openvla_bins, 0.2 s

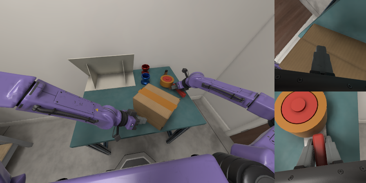R 300 -37 728, -19 14 97, 94 -26 22, 26. L 35 156 490, 76 26 59, -52 -31 80, 0. Base. Head -8 50. Camera 571, 0 -64 -77

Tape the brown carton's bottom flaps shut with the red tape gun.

128 131 133 128 128 128 44 128 128 128 128 128 128 0 128 128 128 128 128
